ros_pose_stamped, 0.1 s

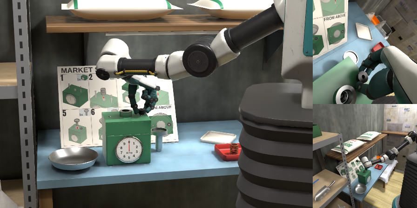R 520 -423 170, 0 -1 -100, -68 -73 1, 21, tips 15 28 124, 24 64 125, 6 64 124, -10 43 56, -22 42 51. Base. Camera 62 1148 620, 24 -94 -26, -97 -25 1
pose: {position: {x: 0.5198, y: -0.4234, z: 0.1701}, orientation: {x: 0.930, y: -0.367, z: 0.002, w: 0.004}}
gripper: {position: 0.0208}
thumb: {thumb_x: 0.0152, thumb_y: 0.0284, thumb_z: 0.1243}
index: {index_x: 0.0235, index_y: 0.0644, index_z: 0.1252}
middle: {middle_x: 0.0059, middle_y: 0.0639, middle_z: 0.1243}
ring: {ring_x: -0.0100, ring_y: 0.0431, ring_z: 0.0557}
little: {little_x: -0.0219, little_y: 0.0416, little_z: 0.0511}
base: {forward: 0.0000, left: 0.0000, turn_left: 0.000}

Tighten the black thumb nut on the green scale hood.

pose: {position: {x: 0.5196, y: -0.4230, z: 0.1697}, orientation: {x: 0.951, y: -0.310, z: 0.000, w: 0.000}}
gripper: {position: 0.0281}
thumb: {thumb_x: 0.0152, thumb_y: 0.0244, thumb_z: 0.1237}
index: {index_x: 0.0235, index_y: 0.0690, index_z: 0.1251}
middle: {middle_x: 0.0060, middle_y: 0.0684, middle_z: 0.1242}
ring: {ring_x: -0.0104, ring_y: 0.0425, ring_z: 0.0559}
little: {little_x: -0.0213, little_y: 0.0412, little_z: 0.0514}
base: {forward: 0.0001, left: 0.0000, turn_left: 0.000}
